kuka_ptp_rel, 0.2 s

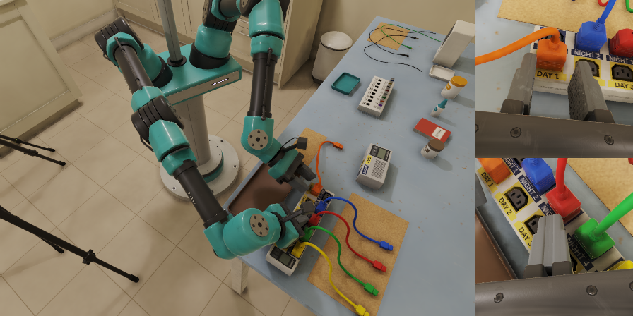R joints 2 83 27 -142 -72 -101, 881 -28 889, 7 83 -56, 100 -8 0, 0. L joints -20 62 78 68 -55 123, 796 60 893, 82 40 -40, 43 -90 -1, 35. Camera 1037 -310 1554, -51 30 -81, 51 86 0

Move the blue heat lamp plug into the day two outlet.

R: PTP_REL {A1 0.00, A2 -0.04, A3 0.08, A4 0.01, A5 0.03, A6 -0.03}
R: GRIP(0.5)
L: PTP_REL {A1 0.18, A2 -1.00, A3 -3.03, A4 11.56, A5 4.53, A6 -10.37}
